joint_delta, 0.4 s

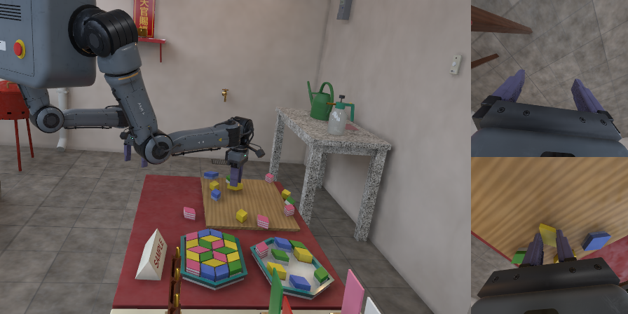R joints 19 3 19 80 -22 -100 -101, 524 -362 813, 0 0 -100, -97 -24 0, 28. L joints 13 -3 -14 80 5 -94 9, 497 138 763, 0 0 -100, 0 100 0, 94. Torso joints 461. Base. Camera -658 -1090 1340, 81 51 -30, 56 -82 11

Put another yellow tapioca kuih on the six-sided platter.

R478489597585467438429497 B500500500
